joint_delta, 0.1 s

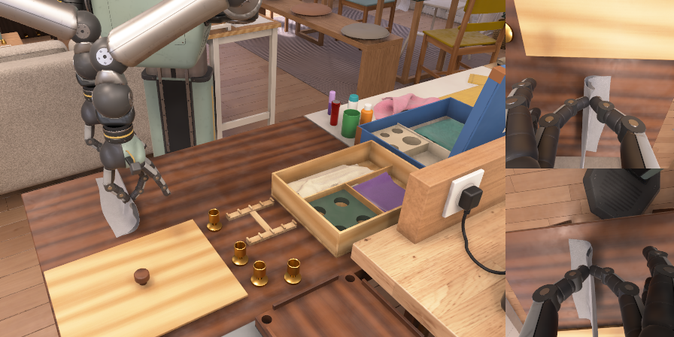R joints 110 21 -112 133 -67 4 75, 351 -75 897, 0 0 -100, -56 83 0, 0, tips 0 -9 145, 23 78 145, 0 6 147, -23 87 142. L joints 113 11 -124 94 -59 20 -64, 539 46 899, 0 -1 -100, 55 -84 1, 0, tips 0 9 146, 23 -78 145, 0 -7 147, -23 -78 145. Torso joints 697. Base. Camera 1321 400 1505, -83 -8 -55, -10 99 0

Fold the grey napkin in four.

R484478498495503482516500t500514494i500501500m500478489r500503498 L493515494519507482501500t500484493i500500500m500522489r500500500 B500500500
